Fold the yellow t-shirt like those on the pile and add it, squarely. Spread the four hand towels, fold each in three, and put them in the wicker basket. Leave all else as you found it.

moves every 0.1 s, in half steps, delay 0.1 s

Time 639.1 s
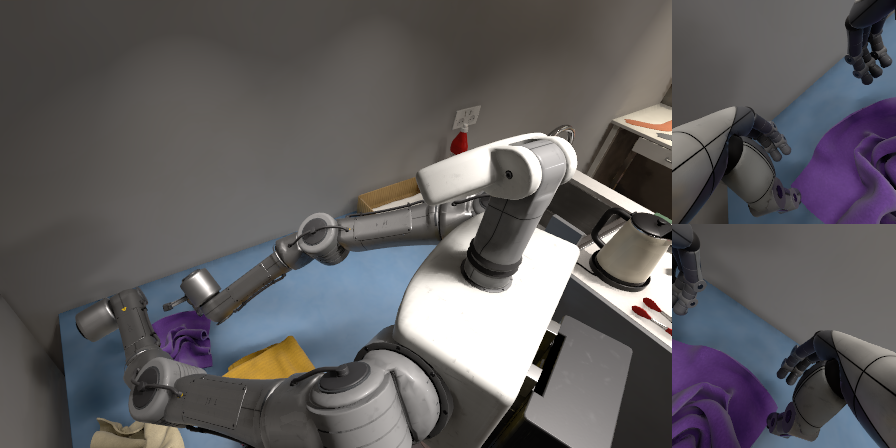C541 R411751436498600503454496589046t514520634i525582636m507582635r489582631e506662418 L372751413499600503538503407045t514480634i525419635m507418636r488418632e442674331

hold
hold
hold
R506500501e498510486 L506500497e500498510
R506512499e498522486 L506512497e500512510
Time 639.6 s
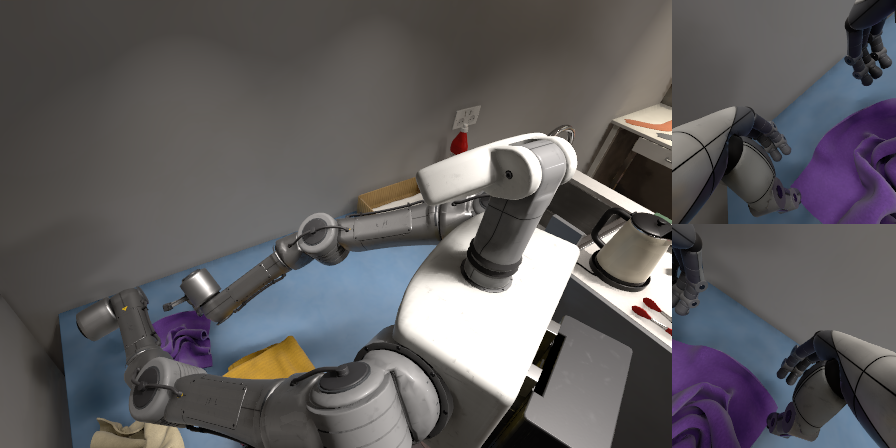C541 R411751436498600503454496589046t514520634i525582636m507582635r489582631e506662418 L372750413499600503538503407045t514480634i525419635m507418636r488418632e442674331

R508530499e498540488 L506528497e502528512
R508544499e501554480 L506544499e505536519
R506552501e501564467 L506552499e506536525
R506546499e500558472 L506546499e505536521
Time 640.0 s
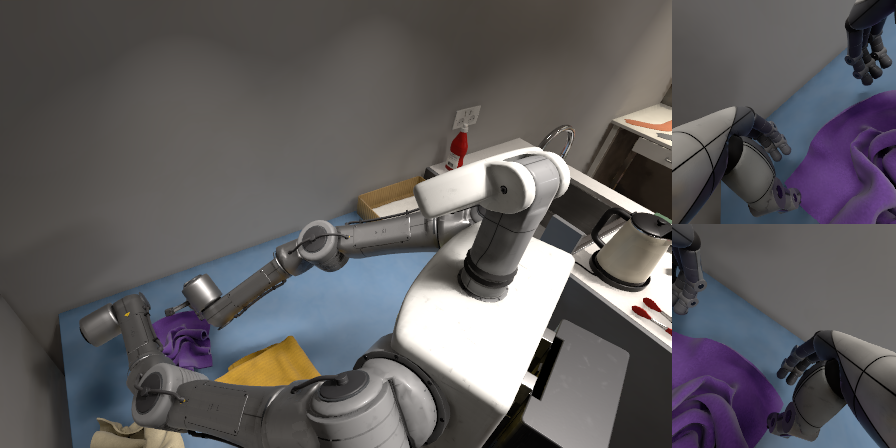C541 R411757436498600503454496589046t514520634i525582636m507582635r489582631e506669417 L372757413499600503538504407045t514480634i525419635m507418636r488418632e442679331

R508538499e500548486 L506536499e502538514
R508532499e500542498 L506530497e501538506
R508522501e498532511 L506522497e498538498
R508506501e499516506 Le498518502
